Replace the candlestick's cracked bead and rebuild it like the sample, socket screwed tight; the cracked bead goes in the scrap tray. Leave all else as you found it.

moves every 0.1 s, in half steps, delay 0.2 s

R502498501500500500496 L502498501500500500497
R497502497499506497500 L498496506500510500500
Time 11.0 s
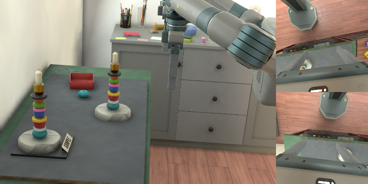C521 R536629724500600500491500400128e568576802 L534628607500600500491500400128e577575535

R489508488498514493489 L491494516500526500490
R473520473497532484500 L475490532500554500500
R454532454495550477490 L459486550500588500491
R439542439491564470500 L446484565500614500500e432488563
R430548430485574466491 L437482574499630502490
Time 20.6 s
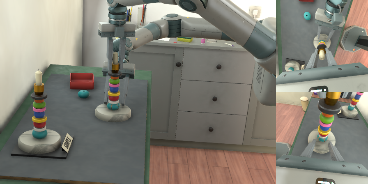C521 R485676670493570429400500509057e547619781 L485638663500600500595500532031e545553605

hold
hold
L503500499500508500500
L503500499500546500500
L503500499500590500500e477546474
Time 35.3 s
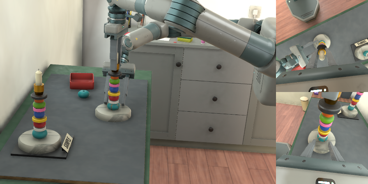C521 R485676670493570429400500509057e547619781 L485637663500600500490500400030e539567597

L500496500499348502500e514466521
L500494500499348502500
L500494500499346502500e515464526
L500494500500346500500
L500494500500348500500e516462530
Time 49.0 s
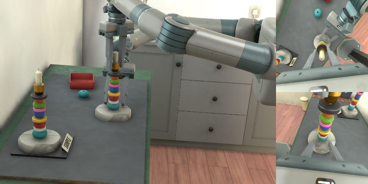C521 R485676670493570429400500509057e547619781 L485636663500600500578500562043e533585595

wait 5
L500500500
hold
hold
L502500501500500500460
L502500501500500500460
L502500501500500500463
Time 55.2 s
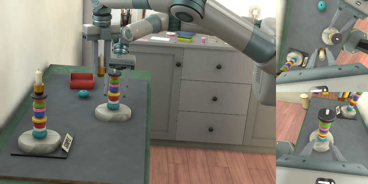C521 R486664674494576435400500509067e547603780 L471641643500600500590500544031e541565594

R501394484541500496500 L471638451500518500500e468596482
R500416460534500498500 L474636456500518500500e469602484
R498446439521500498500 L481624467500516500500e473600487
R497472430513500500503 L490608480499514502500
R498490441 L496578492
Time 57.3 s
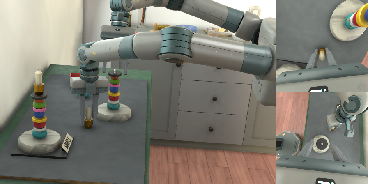C521 R485642662496592461400500509070e543580753 L463682632500600500596500528031e533590588

hold
hold
hold
R504496501 L503498503
R504484501500502500494
R501468503
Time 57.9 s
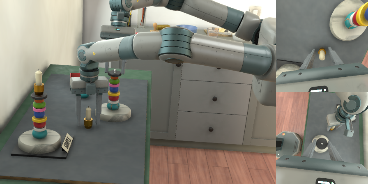C521 R485641662497592461400500509050e543580753 L463682632500600500596500527058e533590588

R500442506
R494426513 L504494501
R479430533 L502482501
R463452558 L502462501
R448488578 L502426501500502500500
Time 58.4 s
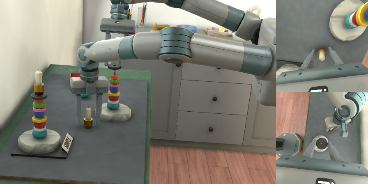C521 R483632664496592461400500510050e545576752 L463681632500600500596500527058e533590588

R441520586 L503396503e511454506
R448560578 L513378511504504501500e518442497
R459592563 L528378519510506503495e524438482
R470616547 L551396537522506505500
R475628538 L574414552533506508497
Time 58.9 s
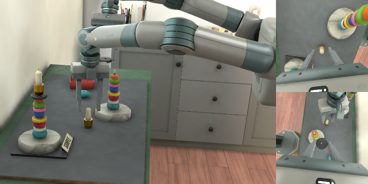C521 R473637678497592461400501510050e543582756 L464663633499600502597501525053e536580586

R479634533 L590426566541506509500
R482636530 L597432577545508510500
R485636529 L588440593544508507500e536496432
R485632527499500502500 L571452606538506506500e519500466
R490618520 L543468610528504505500e496500507
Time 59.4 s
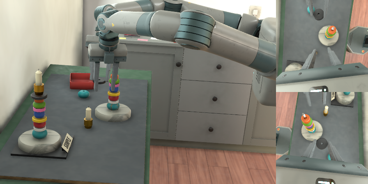C521 R468663684497592461400500510050e541597760 L480649645493596526598501520050e546574569

R494598513 L520484603516502501497
R500568506 L505494579508502500497
R501544503 L500498554
R504522501 L499498529502500501500
hold
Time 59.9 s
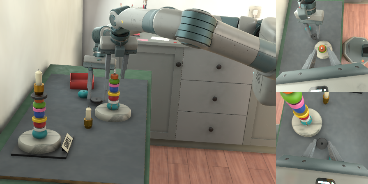C521 R466682687496592461400500510050e540608760 L484645663493592538598500519047e545573572

hold
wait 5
L503498503
hold
L503496503
hold
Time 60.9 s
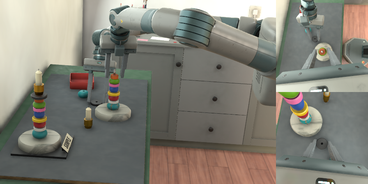C521 R466683687496592461400500510050e540609760 L484645665492592538598500519047e544573574

hold
R502498501500500500520 L502498501500500500477
hold
hold
hold
L504488501
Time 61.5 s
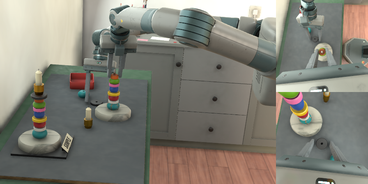C521 R466683687496592461400500510070e540609760 L484645665493592538598500519028e544573574

L504472501500500500493
L504444499500500500504
L505414497
L512406481e520464496
L525424453e530470472
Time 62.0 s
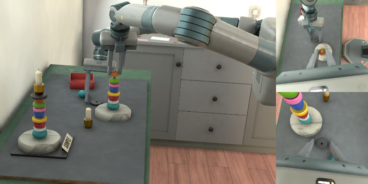C521 R466683687496592461400500510070e540609760 L484638664493592539598500519028e545571574

R504490501 L537458422
R504476501e497486491 L549496396
R507450498 L554536387
R513418493 L553572391
R531398487500500500495 L547600404
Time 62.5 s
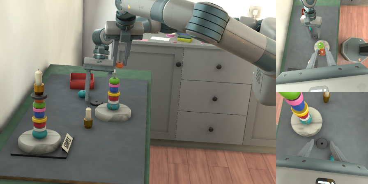C521 R467680687496592461400500510070e540607760 L491631650492592539598500519028e554569561

R553390477 L542616413e535564423
R573392466500500500493 L540624418e534564431
R585394457 L540626420e535564435
R582404446 L539628422
R569422427 L539628422
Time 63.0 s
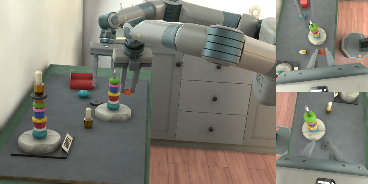C521 R476660682496592461400499510061e543592765 L499653632493592539598500519028e562581544

R547446416 L533624435
R526470412 L523616455
R511488424498498499497 L514596477e499540491
R504496447 L507568492
R501498469498500499500 L504540499
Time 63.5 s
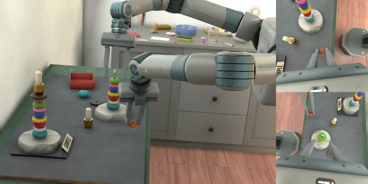C521 R485650666496592461400500510058e543585758 L504677620493592539598500519028e567593536

hold
R504498495500500500500
hold
hold
hold
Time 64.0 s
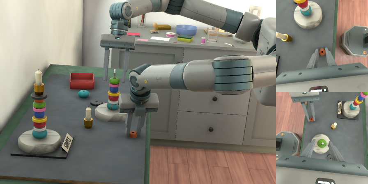C521 R485650662496592461400500509058e542585754 L504682619493592538598500519028e567595536

hold
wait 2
R501496503500500500477 L503498503500500500519
hold
hold
R504498501
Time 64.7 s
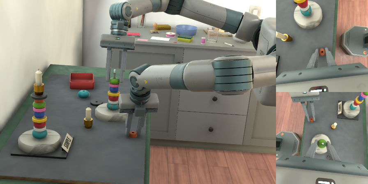C521 R485650662496592461400500509039e542585754 L504682620493592538598500519047e567595536

R504488501500500500494
R504472501
R502442501
R502406501e512454483
R510390509 L502488501
R519396525 L502474501
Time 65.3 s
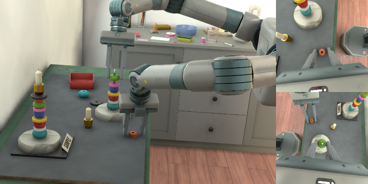C521 R485643662497592461400500509039e543582753 L504682620493592538598500519047e566595536

R536426551 L500452506
R556464583 L496426513
R568508599 L485412533499500502503
R569554599 L468410561
R562592589e524538604 L457416585500500500503e442450570
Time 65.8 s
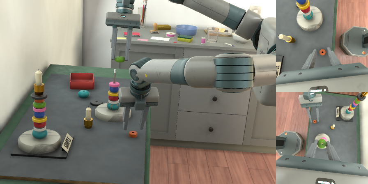C521 R491630672496592461400499510039e548573765 L503673621493592539598500519050e567591536

R553620573e517552587 L445424600
R547632565e514558576 L441428607
R544636560 L442430612
R543638557500500500500 L447438615499500502504
R543638557 L453450617
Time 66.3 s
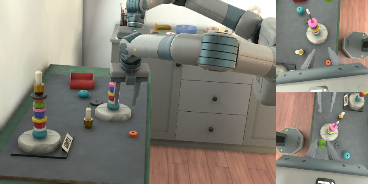C521 R501652687496592461400500509039e552582783 L493658639493592538598500519053e555581551

R536632547 L462468614
R525622533e500564525 L471482604
R515598517 L482494583
R508568507 L488498557
R504540501 L496500534
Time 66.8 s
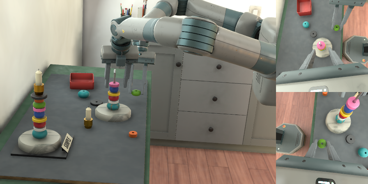C521 R507678695496592461400500509039e554595791 L485652660493592538598500519057e544577570

L499498516
hold
hold
hold
hold
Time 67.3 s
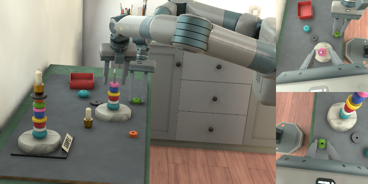C521 R507683695496592461400500510039e553598791 L484652665492592538598500519057e543577573

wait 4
R503498499500500500520 L502498501500500500476
hold
hold
hold
L502490501
L502474501500500500493e501486509
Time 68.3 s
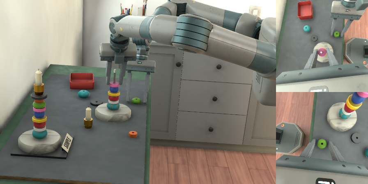C521 R507683695496592461400500509059e553598791 L484652665492592538598500519038e543578573

L502444501500500500504
R502498501 L504408499
L503386497
L504384489
L505404464
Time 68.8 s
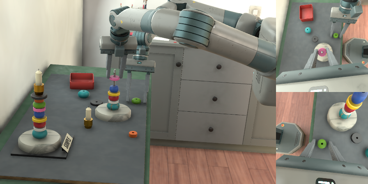C521 R507683695496592461400500509059e553598791 L484641665492592538598500519037e545572574

L506438428e527484462
R502490501 L506476399e532504437
R503474499 L507516378e535524421
R497450495 L507552378
R491424489 L506584389
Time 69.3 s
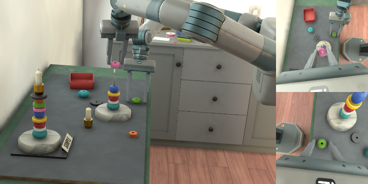C521 R507682695496592461400500509059e553597791 L485630651492592538598500519037e551569565

R472412475500500500497 L506606401
R447414454 L505618409
R424424434 L506622414e519566445
R413430418 L504624413e519562452
R414438408499500502497 L506624414
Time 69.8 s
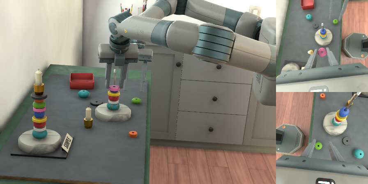C521 R500667690496592461400500510056e551591785 L485649631492592538598500519037e556582550

R425450399499500502500 L505622418
R443464396e461498377 L506618433
R465480399e468502387 L506608456
R480492416e478500409 L505588478
R491498441e486504437 L504562493
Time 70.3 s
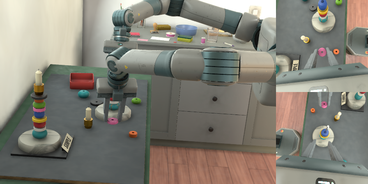C521 R486658670497592461400500509053e543589762 L486674616493592539598500519037e559594542

R496498465 L503536499
hold
hold
hold
hold
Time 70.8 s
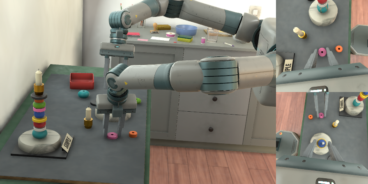C521 R484658662496592461400500509053e541589754 L486682615493592538598500519037e559597542

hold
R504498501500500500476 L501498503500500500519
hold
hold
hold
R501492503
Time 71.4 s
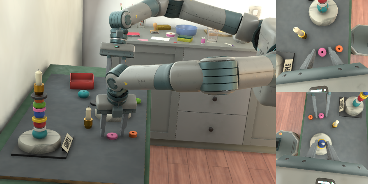C521 R485658662496592461400500509033e541589754 L486682615493592538598500519056e559598542

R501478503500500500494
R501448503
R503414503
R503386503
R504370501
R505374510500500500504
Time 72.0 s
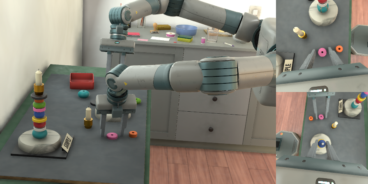C521 R484650662496592461400500509034e542584753 L486682615493592538598500519056e559598542

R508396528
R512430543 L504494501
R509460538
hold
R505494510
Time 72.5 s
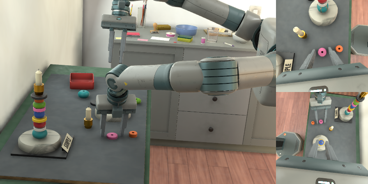C521 R485630666496592461400500510028e546575756 L486682615493592538598500519056e559597542

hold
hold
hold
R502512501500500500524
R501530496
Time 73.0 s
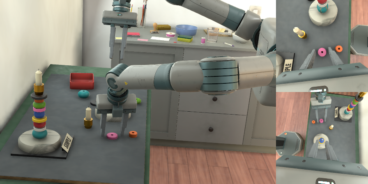C521 R486629667496592461400500509028e546575756 L486682615493592538598500519056e559597542

R502560488
R501584484
R500600481
R500606481
R500600481
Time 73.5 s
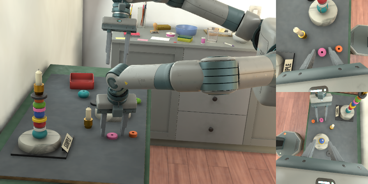C521 R485638665497592462400500509052e544581756 L486682615493592538598500519056e559597542

R501588484
R502566488
R502544492
R501522496
R503510499
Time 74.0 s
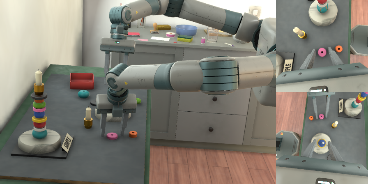C521 R485656662497592461400500509052e541590754 L486682615493592538598500519056e559597542

hold
hold
hold
hold
hold
hold
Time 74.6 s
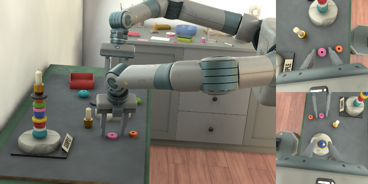C521 R485658661496592461400500509052e541591754 L486682615493592538598500519056e559597542

R503496503
hold
hold
R503498503499500502476
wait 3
R501490503
R501476503498500499494
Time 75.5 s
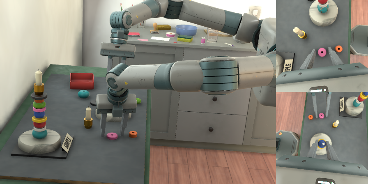C521 R485658662496592461400499509033e541590755 L486682615493592538598500519056e559597542

R501448503e503476490
R503414503
R503384503500500500500
R504366501
R505374510
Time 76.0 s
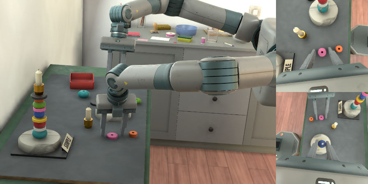C521 R485647662496592461400500509033e542585754 L486682615493592538598500519056e559597542

R508398528
R514430557 L501490503
R521464593 L501476503
R525502613e523502600 L502454507
R527538620e525520608 L504432514
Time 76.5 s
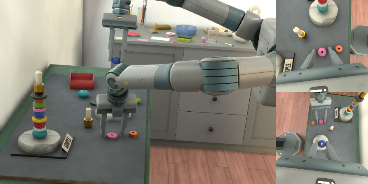C521 R486629668496592461400500509033e546576758 L486681615493592538598500519056e559597542

R525570613 L504422535500500500503
R523596601 L506430563
R522610591 L504440594
R521616586 L505452617e455460563
R519616586 L508456628500500500504
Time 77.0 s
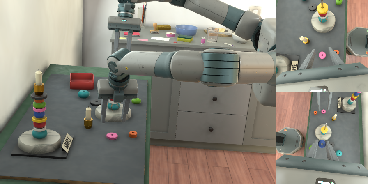C521 R490642689496592461400500509033e551582779 L486669623493592539598500519059e558591545

R519616586 L509460633
R520618582e519566560 L504466633
R520620577e519566554 L497474629
R516614562e516562543 L492486619
R510604541e505558523 L490494604
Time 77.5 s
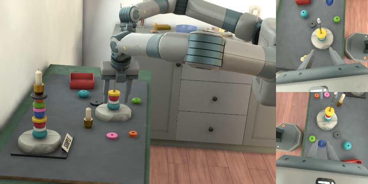C521 R494666706496592461400500509033e555595793 L487661648493592538598500519063e548584560

R506584521e500544508 L491498581
R504556508e494534498 L493500555
R504532501e495520496 L497498530
L500498515
hold
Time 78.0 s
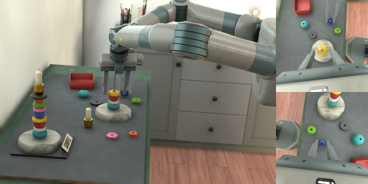C521 R495682711496592461400500509033e556603797 L485661664493592538598500519063e542582572

hold
R502500501
L502498501
hold
R502500501500500500520 L502498501500500500477
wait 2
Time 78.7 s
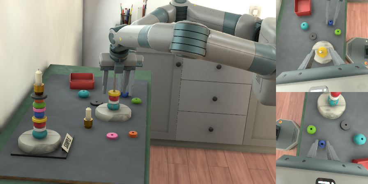C521 R495682711496592461400500509033e556603797 L485661664493592539598500519061e541582572

hold
L502498501499500502494
hold
hold
L503498499500500500500
